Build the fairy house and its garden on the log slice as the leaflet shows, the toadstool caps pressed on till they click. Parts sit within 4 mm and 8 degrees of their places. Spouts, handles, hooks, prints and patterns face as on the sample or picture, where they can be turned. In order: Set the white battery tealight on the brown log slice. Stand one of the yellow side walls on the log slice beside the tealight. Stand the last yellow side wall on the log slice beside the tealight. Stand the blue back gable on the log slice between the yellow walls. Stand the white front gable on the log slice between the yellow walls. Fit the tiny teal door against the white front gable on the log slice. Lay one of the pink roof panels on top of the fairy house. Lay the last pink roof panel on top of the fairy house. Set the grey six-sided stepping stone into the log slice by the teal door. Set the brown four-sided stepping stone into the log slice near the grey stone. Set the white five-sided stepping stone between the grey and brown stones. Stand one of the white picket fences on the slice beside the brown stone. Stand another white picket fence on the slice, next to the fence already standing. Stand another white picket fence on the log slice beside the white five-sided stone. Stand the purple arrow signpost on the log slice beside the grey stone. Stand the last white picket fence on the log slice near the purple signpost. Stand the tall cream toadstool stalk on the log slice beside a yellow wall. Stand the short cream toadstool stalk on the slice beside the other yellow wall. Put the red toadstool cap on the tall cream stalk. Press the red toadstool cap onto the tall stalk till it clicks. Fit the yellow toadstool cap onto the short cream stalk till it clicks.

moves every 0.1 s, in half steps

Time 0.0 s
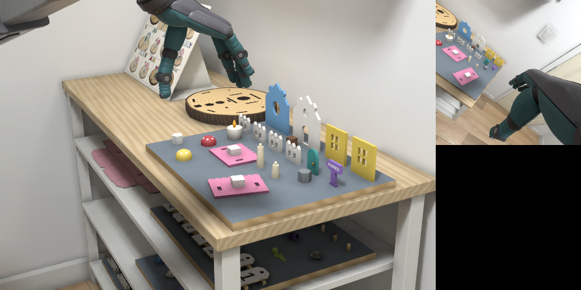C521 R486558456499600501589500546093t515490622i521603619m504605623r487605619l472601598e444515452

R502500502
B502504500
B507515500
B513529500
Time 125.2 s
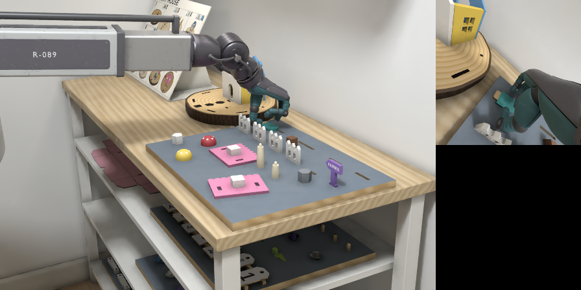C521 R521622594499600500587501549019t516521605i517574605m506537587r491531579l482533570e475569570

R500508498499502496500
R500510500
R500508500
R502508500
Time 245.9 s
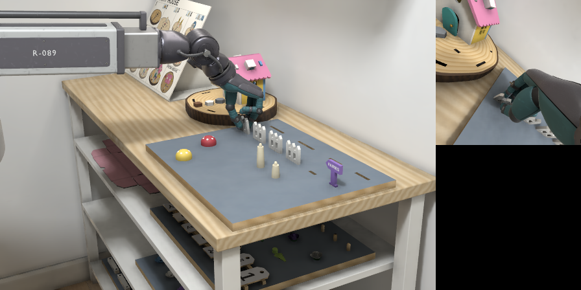C521 R506618587500600499590501544006t515536622i523559622m506554623r491531579l482532571e459565565

hold
Ri500498500
Ri500496499
Ri500496499
Ri500496499
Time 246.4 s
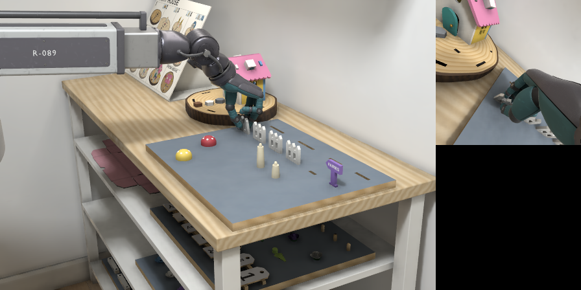C521 R506618587500600499590501544005t515535622i523556621m506554623r491531579l482532571e459565565

hold
Ri500497499
Rt500503499i500501500m500498499r500500499
Rt500508498i499498500m500496498r500499497l501500498
Rt501509497m500495498r500499496l502499496
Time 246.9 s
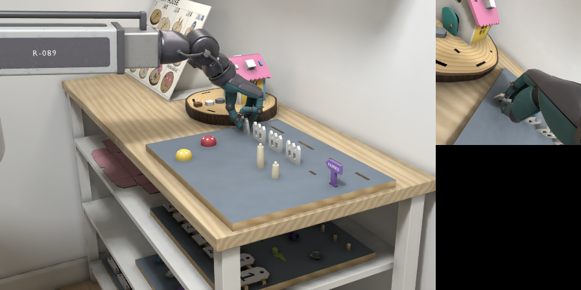C521 R506618587500600499590501544003t515537622i524555621m506554623r491531578l482532570e459565565

Ri499496499m500495498r500499496
Rt501509496i499495498m500494497r500499496l502500496
Rt501510496i499495498m499493496r500499496l502500496
Rt501511496m499493497r500499496l501500496
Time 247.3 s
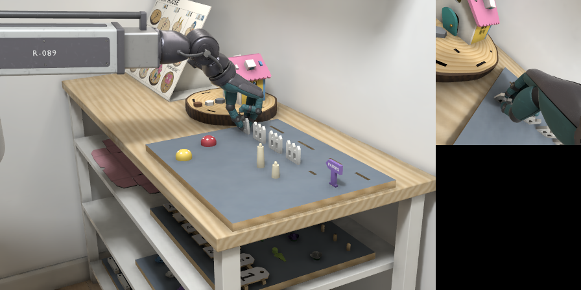C521 R506618587500600499590501544001t515538621i523554621m506553622r492530573l483531564e459565565

R500498500r500499496l501499496
R500486500t501512496i499495499r500499496l500499496
R499472504r500499496
R487462527498502502500i499494498m500493496r500499496l500500498
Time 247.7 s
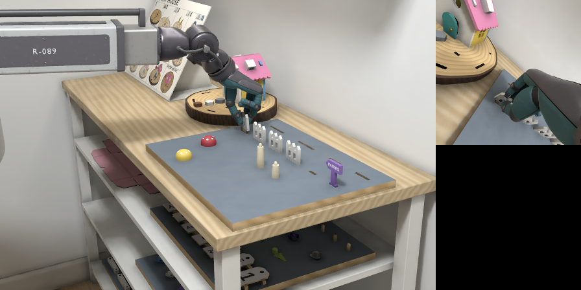C521 R506616587500600499590501544000t515538621i523555621m506553623r492529570l483530560e459563565

R473462552499506504500t501512495i499493498r500500496
R463468572499510504500t502513494l501501499
R456476581499512504500t502515494i498493498m499492496r500500497l501501499
R455480586499514506500r500500497
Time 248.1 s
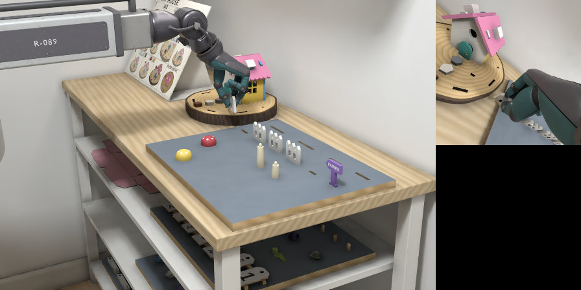C521 R497608602497600498592504538000t515538621i523554621m507553622r492528566l484531557e452556578

R455484586499514506500
R455488586499514506500t502516493
R455490586499514506500
R455492586497512507500
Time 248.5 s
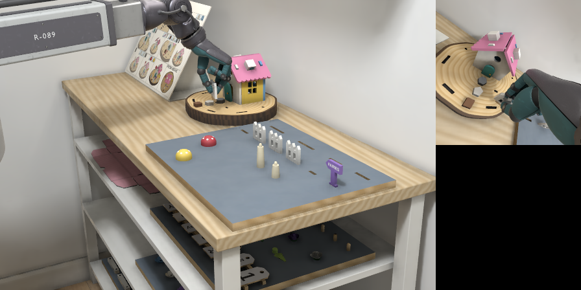C521 R487605621492600497596508527000t515538621i523554621m506552622r492528565l484531557e445553597

R455496586497512507500
R455502584499514504500
R458508581499512504500
R468520559499508504500
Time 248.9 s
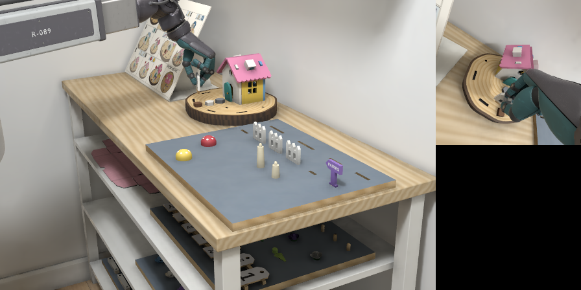C521 R476605640489599496598512517000t515538621i523554621m506552622r492528565l484531557e438552616

R482530534
R493526516
R499518504
hold
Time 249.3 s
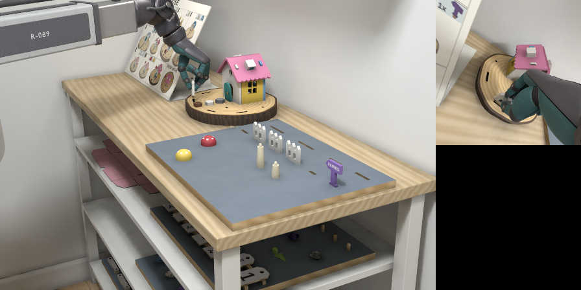C521 R473611645488599496598513516000t515538621i523554621m506552622r492528565l484531557e436556620

R504502497
hold
hold
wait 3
R502502498502498500500t501515494r500501498
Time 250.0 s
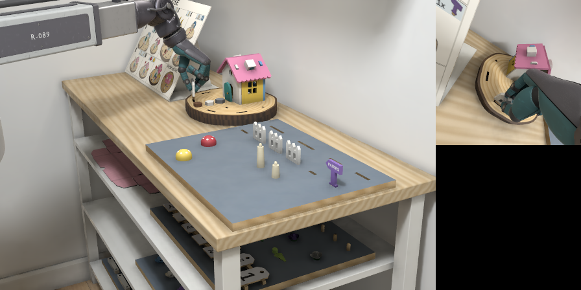C521 R473611645488599496598513516000t515538621i523554621m506552622r492528565l484531557e436557620

R502504498505494495500
R502506500505494495500
R502506500
R502506500
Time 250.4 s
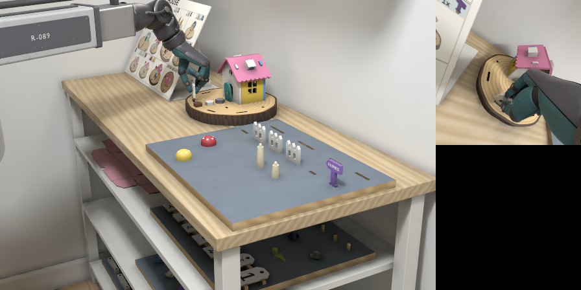C521 R474612645490600498598510519000t515538621i523554621m506552622r492529565l484531557e435558618

R502506498
R502506498
R502506500
R502508500
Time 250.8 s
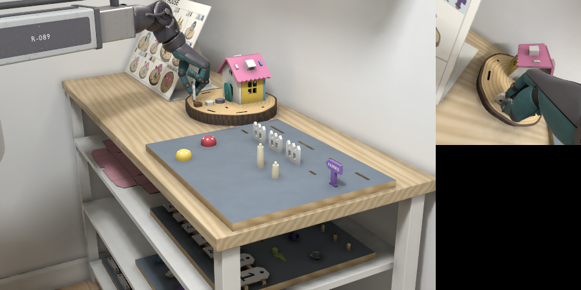C521 R474613645490600498598510519000t515538621i523554621m506552622r492529565l484531557e435559618

R502510500
R502512500
R502514500
R502514498
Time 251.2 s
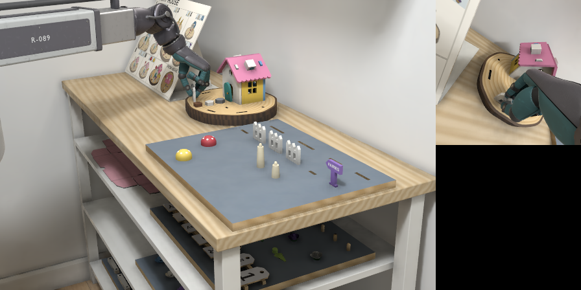C521 R474615645490600498598510519000t515538621i523553621m506552622r492529565l484531557e435561618

hold
Rm499494497
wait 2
Rt501510496i500496498m500496498
R502504498t500502500i500499500m500499500r500500499l500500501
R502502498t500499500i500501500m500501500r500500501l501500500
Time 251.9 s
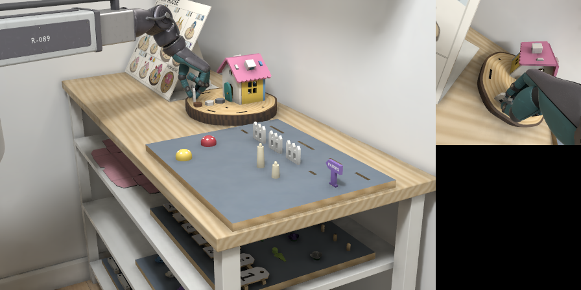C521 R474616645490600498598510519000t515538622i523553621m505552622r492529565l483531557e435561618

Rr499500500l501500500
R502500498t500500499i499501500m500501499r500500499l501500500
R502494500t500499500i500501501m500501500r500500499l499500500
R502480500t500497500i500504501m500504500
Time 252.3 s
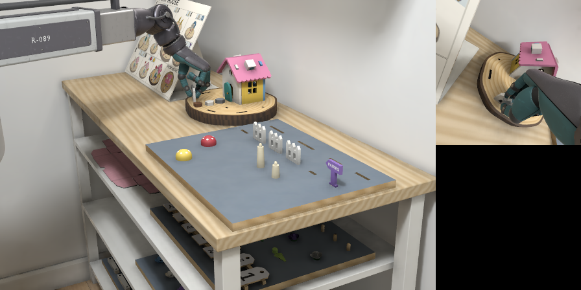C521 R474615645490600498598510519005t515535622i523556621m505554622r492529565l483531556e435561618

R505464493t500492500i500509502m500510501r500500503l500500506
R508458468500498498500t500490500i500511501m501514500r499501507l500500505
R512460437500496498500t500494500m501510500r499501505l500501507
R516472412497494496500i501504500r499500503l500500504
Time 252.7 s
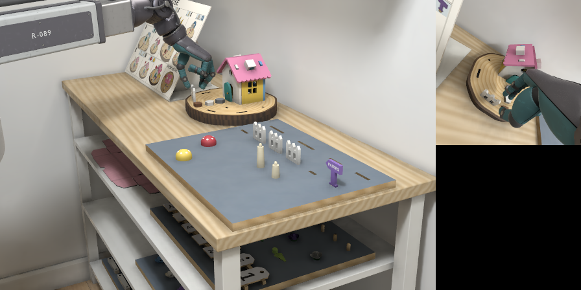C521 R476606635492600498597509521025t515527622i523567623m506568623r492530571l483531562e435554612

R520484401497490494500r500501503l500500506
R525492398495490495500r500501503l500500505
R532494398495490495500r500501503l500500504
R541498403495490495500r500501503l500501502
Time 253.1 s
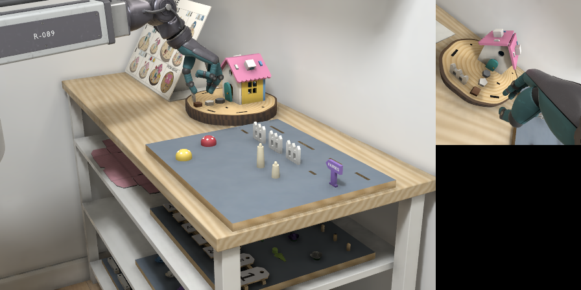C521 R482604613496600495596505529026t515527622i524567623m506568622r492531576l482531567e437553592

R547500406495490495500i500501499r500501503l500501502
R554502408495490495500l500501502
R556504410493490495500l500501503
R561506413493490495500i500500499
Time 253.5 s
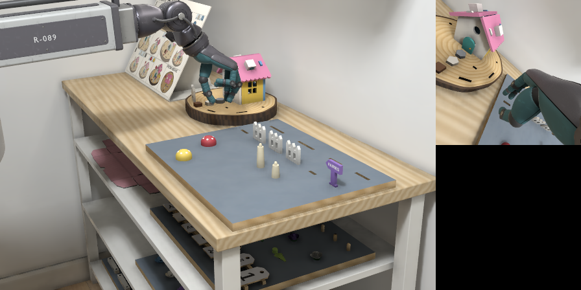C521 R494605593500600490593503537026t515527622i524568624m506568622r492532578l482532570e445553575

R566508416495490493500
R571510424495490493500
R572516429495492495500
R561526444495494497500
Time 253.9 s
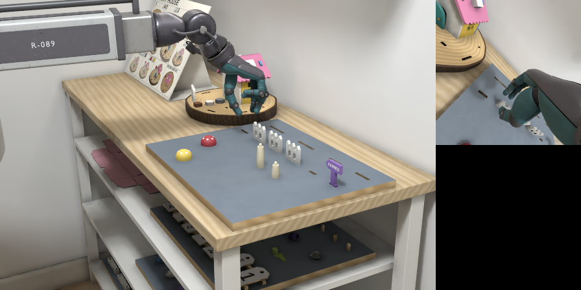C521 R509608576505599488590501543026t515527622i524568623m506568622r492532579l482532570e457556562

R545532459
R525530479
R509522492
R500512500
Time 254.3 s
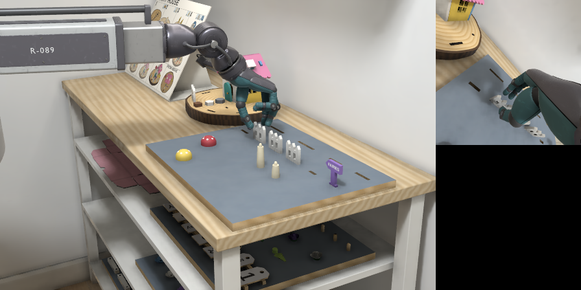C521 R513613572505599487590501544026t515527622i524568623m506568622r492532579l482532570e463561557

hold
hold
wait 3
R502500502
hold
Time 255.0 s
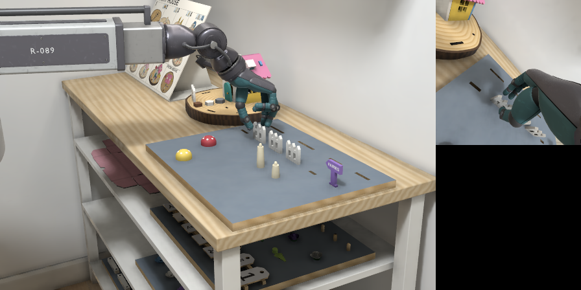C521 R513613572505599487590501544026t515527622i524568623m506568622r492532579l482532570e463561558

hold
hold
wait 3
R502512498t500503500i500499500m500497500
R502522498t500504500i500498500m500496500
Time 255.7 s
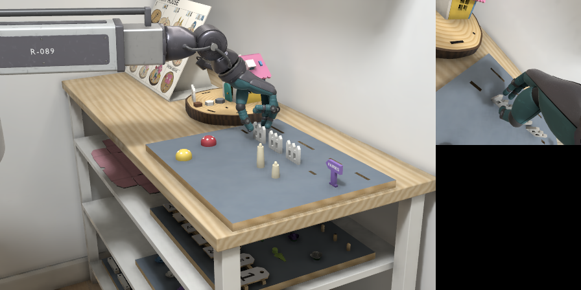C521 R513615572505599487590501544024t515528622i524567623m506567622r492532579l482532570e463562558

R502522498t500504500m500496500
R502518498t500504500i500497500m500496500
R502514498t500503500m500496500
R502508500t500503500i500497500m500496500
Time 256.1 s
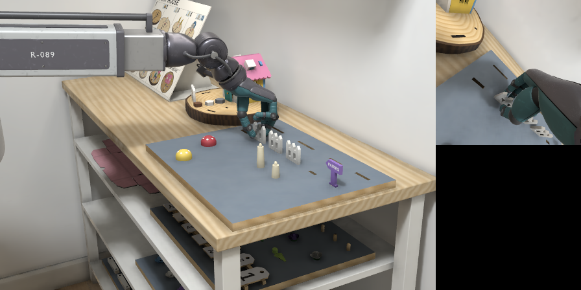C521 R513619571505599487590501544016t515532622i524564623m506562623r492532579l482532570e463565557

R502504500t500503500i500497500m500496500
Rt500504500i500497500m500496500
Ri500497499m500496500
Rt500503500i500497499m500496500
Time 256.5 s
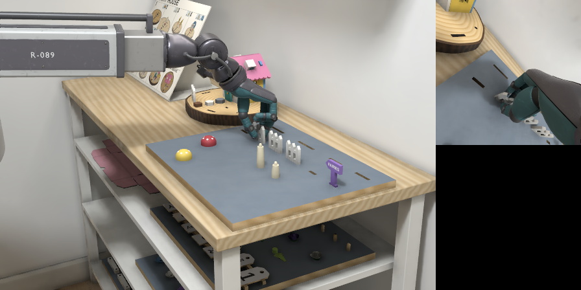C521 R513619571505599487590501544007t515537622i524560622m506557623r492532579l482532570e463566557

Rt500503500m500496500
Rt500504500i500500501m500496500
Rt500499500m500501500
Rm500501500
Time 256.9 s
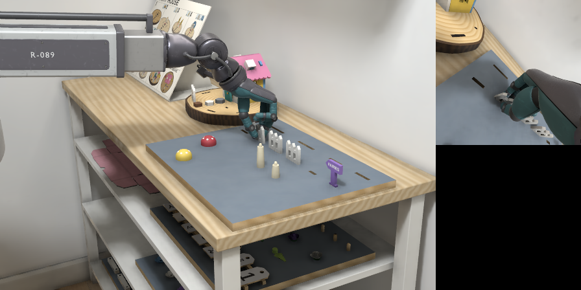C521 R513619571505599487590501544006t515537622i524560622m506556623r492532579l482532570e463566557

Ri500498500
Ri500495499
hold
Ri500495499
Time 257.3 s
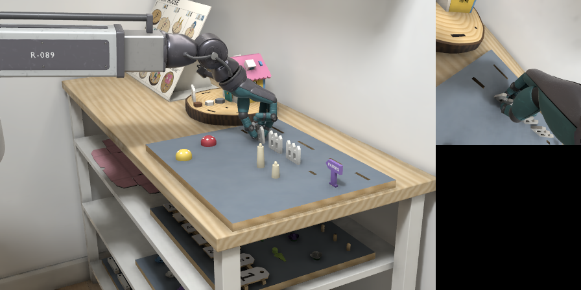C521 R513619571505599487590501544005t515536622i524556621m506556623r492532579l482532570e463566557

Rt500503499i499499500m500498499
Rt501510497i499496499m500494498r500499496l501500498
Rt501511497l501499496
Rt501508497r500499496l502499496
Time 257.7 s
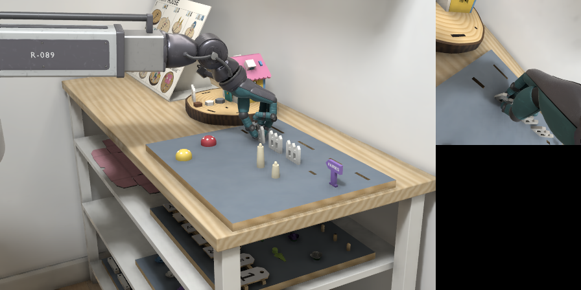C521 R513619571505599487590501544001t515539622i524555621m507554623r492531576l483531567e463566557

Rt501509496i499495498m499495497r500499496l502499496
R502498500t501511496i498494498m499494497r500499496l501499496
R502484500r500499496l501499496
R496470503500498500500r500499496l501499496
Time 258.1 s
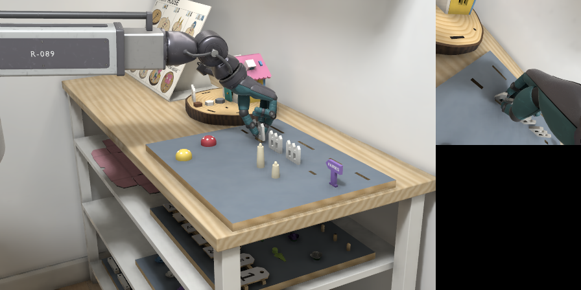C521 R513617571505599487590501544000t515539621i523555621m506554622r492530572l484530562e463565557

R471464518500492500500t502511495r500499496l501500497
R447466532500484500500t502512495i499493498m499494497r500499496
R442472537498476500500r500499496l500501498
R449480540498468502500t501513494i498492497m499493496r500499496
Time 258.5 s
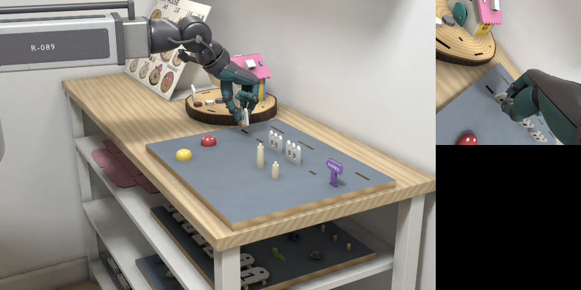C521 R503610578507599487583501556000t515539621i524554621m506554622r492528568l484530559e455559559

R455486543500464502500t502515494i498492497m500492496r500500496l500501499
R459488542500464502500l500501499
R460488546499464504500r500500497
R461488550498464502500
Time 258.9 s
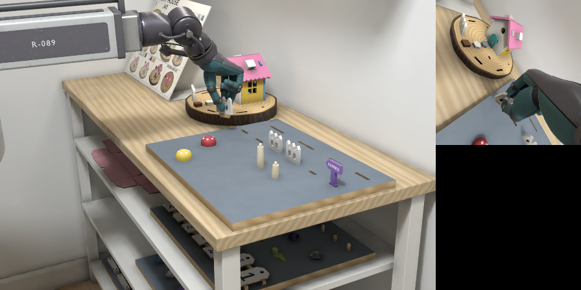C521 R493606588509599488564503577000t515539621i523554621m507553622r492528565l483531557e450556562

R461488552498464502500
R461488554498466502500
R462490556498466502500
R462492558498464502500
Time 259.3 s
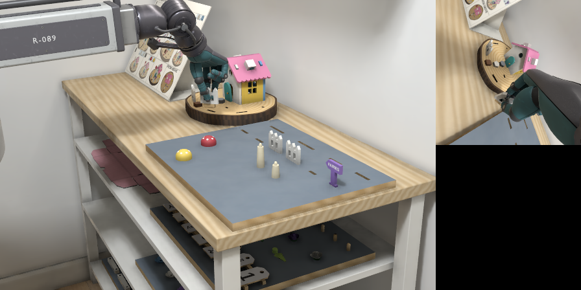C521 R484604601512599489542505591000t515539621i523554621m507553622r492528564l483531557e447553569

R466490559498464502500
R469490561498464502500
R473492562498464502500
R479494563498464500500
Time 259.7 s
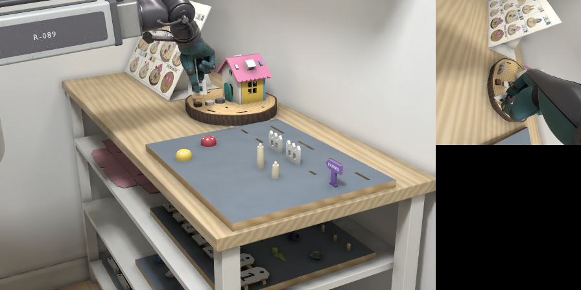C521 R477602614514599490515507599000t515539621i523554621m507553622r492528564l483531557e447551578

R488494563498464500500
R492494565496466503500
R496494566496466503500
R500494567498466500500
